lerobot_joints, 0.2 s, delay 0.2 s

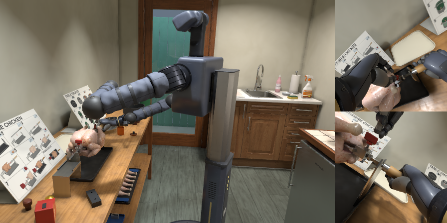R joints 46 12 -80 71 -36 -18 96, 607 132 77, 42 47 -78, 64 46 62, 0, tips 43 77 90, 19 38 69, 5 36 67, -10 34 62, -21 32 59. L joints 62 46 -71 114 34 -95 87, 541 211 197, 1 -1 -100, -89 -45 0, 3, tips 15 -34 125, 16 -59 126, 6 -44 74, -10 -41 66, -22 -39 59. Torso joints 822. Base. Camera -394 1115 613, 45 -85 -27, -88 -48 4
{"right_j1.pos": 46.4, "right_j2.pos": 11.6, "right_j3.pos": -80.4, "right_j4.pos": 70.9, "right_j5.pos": -35.9, "right_j6.pos": -17.8, "right_j7.pos": 95.9, "right_grip.pos": 0, "right_thumb_x.pos": 42.9, "right_thumb_y.pos": 76.6, "right_thumb_z.pos": 89.8, "right_index_x.pos": 19.2, "right_index_y.pos": 37.8, "right_index_z.pos": 68.7, "right_middle_x.pos": 4.8, "right_middle_y.pos": 36.3, "right_middle_z.pos": 67.4, "right_ring_x.pos": -10.0, "right_ring_y.pos": 33.7, "right_ring_z.pos": 62.4, "right_little_x.pos": -20.8, "right_little_y.pos": 32.4, "right_little_z.pos": 58.7, "left_j1.pos": 61.8, "left_j2.pos": 45.8, "left_j3.pos": -70.6, "left_j4.pos": 114.5, "left_j5.pos": 34.4, "left_j6.pos": -95.3, "left_j7.pos": 87.3, "left_grip.pos": 3, "left_thumb_x.pos": 14.8, "left_thumb_y.pos": -34.1, "left_thumb_z.pos": 124.5, "left_index_x.pos": 16.0, "left_index_y.pos": -59.3, "left_index_z.pos": 125.8, "left_middle_x.pos": 6.4, "left_middle_y.pos": -43.8, "left_middle_z.pos": 74.2, "left_ring_x.pos": -9.6, "left_ring_y.pos": -40.6, "left_ring_z.pos": 65.5, "left_little_x.pos": -21.7, "left_little_y.pos": -38.5, "left_little_z.pos": 59.2, "t1.pos": 821.8, "forward.pos": 0.0, "left.pos": 0.0, "turn_left.pos": 0.0}

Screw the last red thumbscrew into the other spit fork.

{"right_j1.pos": 44.4, "right_j2.pos": 11.7, "right_j3.pos": -76.9, "right_j4.pos": 70.5, "right_j5.pos": -38.5, "right_j6.pos": -14.1, "right_j7.pos": 98.5, "right_grip.pos": 0, "right_thumb_x.pos": 40.2, "right_thumb_y.pos": 85.0, "right_thumb_z.pos": 80.1, "right_index_x.pos": 19.8, "right_index_y.pos": 38.1, "right_index_z.pos": 61.2, "right_middle_x.pos": 4.0, "right_middle_y.pos": 40.1, "right_middle_z.pos": 64.5, "right_ring_x.pos": -10.4, "right_ring_y.pos": 37.3, "right_ring_z.pos": 61.2, "right_little_x.pos": -19.3, "right_little_y.pos": 34.8, "right_little_z.pos": 55.7, "left_j1.pos": 60.6, "left_j2.pos": 44.1, "left_j3.pos": -71.4, "left_j4.pos": 112.8, "left_j5.pos": 32.7, "left_j6.pos": -97.1, "left_j7.pos": 89.7, "left_grip.pos": 2, "left_thumb_x.pos": 14.8, "left_thumb_y.pos": -33.9, "left_thumb_z.pos": 124.8, "left_index_x.pos": 15.9, "left_index_y.pos": -59.5, "left_index_z.pos": 125.8, "left_middle_x.pos": 6.2, "left_middle_y.pos": -44.0, "left_middle_z.pos": 73.9, "left_ring_x.pos": -9.6, "left_ring_y.pos": -40.6, "left_ring_z.pos": 65.6, "left_little_x.pos": -21.5, "left_little_y.pos": -38.6, "left_little_z.pos": 59.2, "t1.pos": 821.8, "forward.pos": 0.0, "left.pos": 0.0, "turn_left.pos": 0.0}
